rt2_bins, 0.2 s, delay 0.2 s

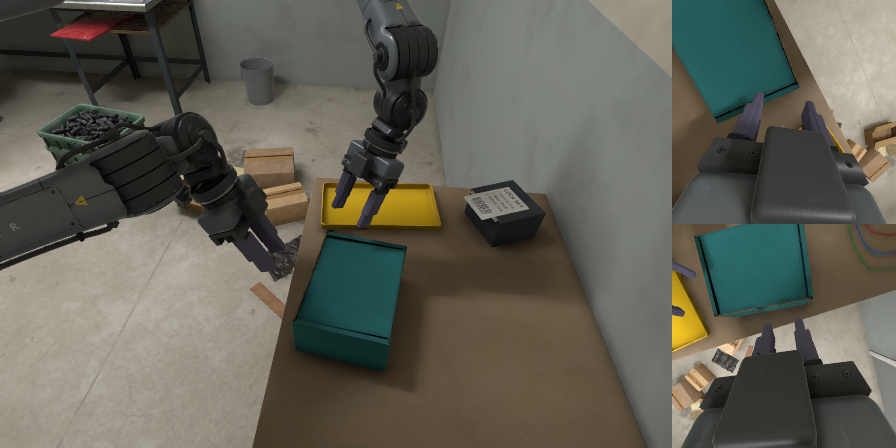R 413 104 174, 44 16 -88, 34 -94 0, 30. L 447 291 140, -14 -44 -89, -97 23 4, 56. Base. Camera 729 -185 651, -39 59 -70, 83 56 1

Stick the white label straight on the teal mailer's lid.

0 130 108 131 128 128 128 94 136 138 125 145 115 145 158 128 128 128
